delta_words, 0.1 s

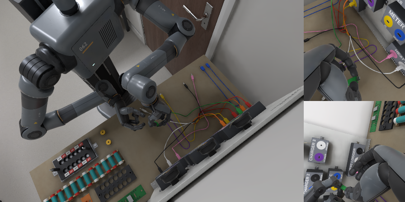R -101 735 170, 96 -14 -23, -13 49 -86, 25, tips 17 26 124, 25 67 124, 6 67 124, -13 40 67. L -35 736 148, -28 78 -55, -76 -53 -38, 2, tips 16 -32 107, 25 -56 109, 6 -45 63, -14 -43 56. Base. Camera 911, -7 94 33, 100 8 0

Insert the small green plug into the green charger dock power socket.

R right 16 down 3 near 5 tipnear 1 cw 2 tipright 1 close 1t500500500i500500500m500501500r500500500 L right 0 close 2t501495498i500505496m500500500r500501500 B500500500
